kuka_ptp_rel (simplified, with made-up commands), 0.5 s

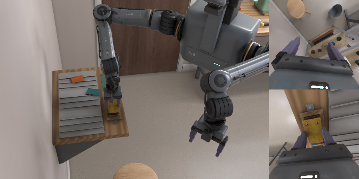R joints 97 66 -122 116 -65 -9 -87, 375 -357 58, 0 0 -100, 70 -72 0, 53. L joints 135 14 -137 69 -77 52 132, 584 219 412, 0 0 -100, 0 100 0, 94. Torso joints 587. Base. Camera 1282 328 1331, -60 -37 -71, -56 83 5

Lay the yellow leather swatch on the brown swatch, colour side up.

R: PTP_REL {A1 -1.89, A2 -0.81, A3 -0.41, A4 -1.34, A5 1.96, A6 -0.90, A7 -0.72}
R: GRIP(49.3)
